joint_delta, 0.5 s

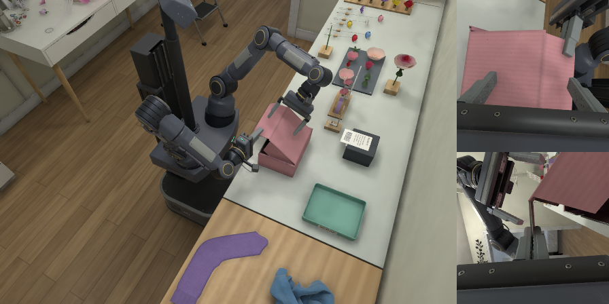R joints -1 7 -13 124 77 78 -44, 377 -78 174, 20 98 0, 2 0 -100, 2. L joints -11 35 21 63 9 95 -49, 445 -9 184, -34 -51 -79, -91 -2 41, 110. Torso joints 296. Base. Camera 668 -806 1117, -30 50 -81, 88 46 -4

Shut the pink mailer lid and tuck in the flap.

R531572502505529556184498 L507458503594475409452494 B500500500
